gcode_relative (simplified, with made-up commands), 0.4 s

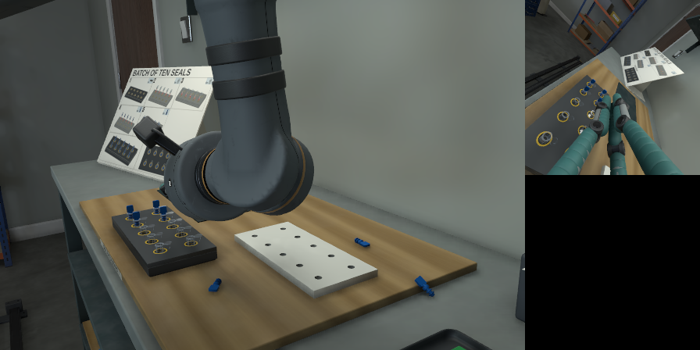R 419 45 104, 1 97 -26, 4 26 96, 6. Base. Camera 223 -592 278, 47 85 -25, 87 -49 -4

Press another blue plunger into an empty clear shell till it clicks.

G91 G1 X-0.2 Y-0.3 Z-15.6 A6.7 B-2.6 C0.8 S8.1
